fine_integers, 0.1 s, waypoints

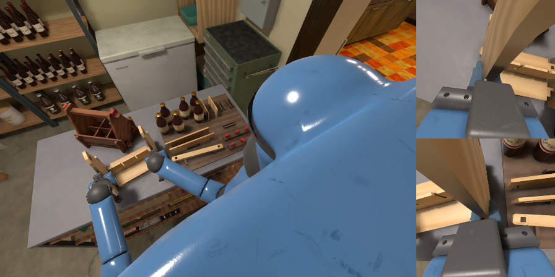R 550 -155 73, 58 -19 -79, -29 -96 2, 17. L 623 81 99, 70 -9 -70, -15 -99 -2, 17. Base. Camera 78 -50 878, 37 -39 -84, -72 -69 0
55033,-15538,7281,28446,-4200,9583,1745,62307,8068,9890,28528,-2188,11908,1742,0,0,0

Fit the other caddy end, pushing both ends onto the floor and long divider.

55144,-15246,7280,29455,-2546,9992,0,62286,7574,9861,27623,-3353,11280,23,4,-6,1
